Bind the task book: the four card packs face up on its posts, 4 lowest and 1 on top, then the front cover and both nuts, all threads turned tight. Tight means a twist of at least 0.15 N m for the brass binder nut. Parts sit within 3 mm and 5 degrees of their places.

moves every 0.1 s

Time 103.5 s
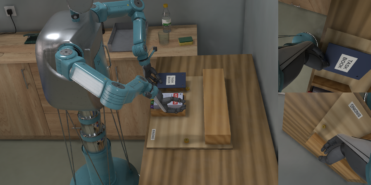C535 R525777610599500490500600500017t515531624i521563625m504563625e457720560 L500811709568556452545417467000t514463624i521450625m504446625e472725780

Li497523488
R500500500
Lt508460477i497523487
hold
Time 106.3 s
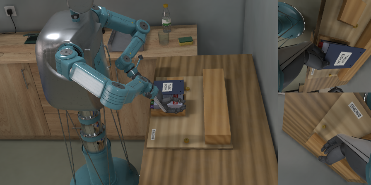C535 R525777610599500490500600500017t515531624i521563625m504563625e457720560 L494792663580516442510401487000t516462624i522450625m505448624e478748751

L499499484
Lt507460476m500510495
hold
hold
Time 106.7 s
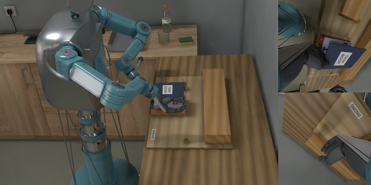C535 R525777610599500490500600500017t515531624i521563625m504563625e457720560 L494791659579517442511402486000t515462624i522450625m505448624e479748746

hold
L500502501499500502500
L499503501498500503500
L499504501497500504500
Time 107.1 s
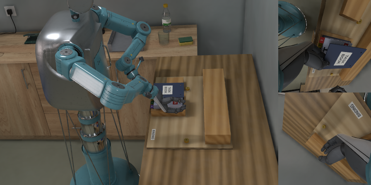C535 R525777610599500490500600500017t515531624i521563625m504563625e457720560 L494792659579518442514402488000t515462624i522450625m505448624e479748747

L499504501497501505500
L499504502497501505500
L499504502497501504500
L499503501497501504500
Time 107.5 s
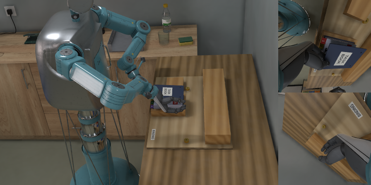C535 R525777610599500490500600500017t515531624i521563625m504563625e457720560 L493794660577521440520402492000t515461624i522450625m505448624e478748751

L499503501498500504500
hold
hold
hold
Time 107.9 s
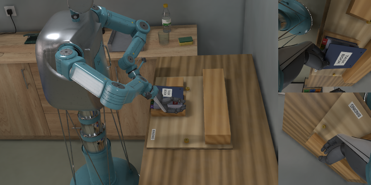C535 R525777610599500490500600500017t515531624i521563625m504563625e457720560 L493795660576522439524403494000t515461624i522450625m505448624e478748752

L501505500500501501500
L501510500500501502500
L500510500500501502500
L500507500500500503500
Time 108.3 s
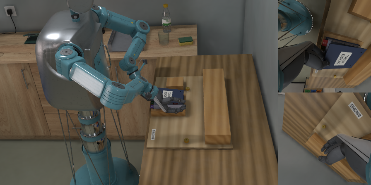C535 R525777610599500490500600500017t515531624i521563625m504563625e457720560 L493798660575524439526404494000t515461624i522450625m505448624e477749752

L501504500501500504500
L501502500501500504500
L501501500500500503500
L501501500500500503500
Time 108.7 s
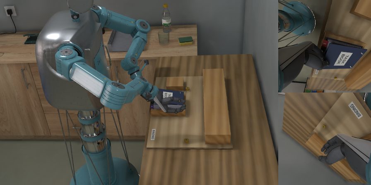C535 R525777610599500490500600500017t515531624i521563625m504563625e457720560 L493799660574529439531405493000t515462624i522450625m505448624e478748752

hold
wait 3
Ri500501501
Rt500495501i500507502m500502500
Rt499483502i501520503m500513502
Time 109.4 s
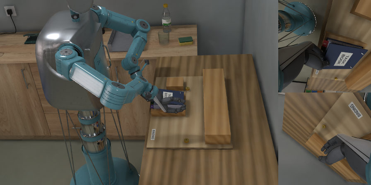C535 R525777610599500490500600500022t515529625i521566626m504564626e457720560 L493799660573530439532406493000t515461624i522450625m505448624e478747752

Rt500468501i502533500m501529502
Rt500464498i502535497m502536500
Rt501471497i502525496m503531498
Rt500484497
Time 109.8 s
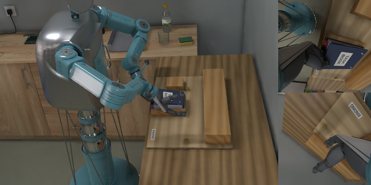C535 R525777610599500490500600500096t515491624i524604625m506602626e457720560 L493799660573530439532406493000t515461624i522450625m505448624e478747752

Ri500504499
hold
R501500499t500502501i500494501m500498500 Lt506468485i497518491m500507497
R503498494502503500500t500508501i500488501m500492500 L500499500t502488496i499506497m500503499
R506497486505507499500t500512501i500485501m500488500 L500498500t500501500i500499500m500499500
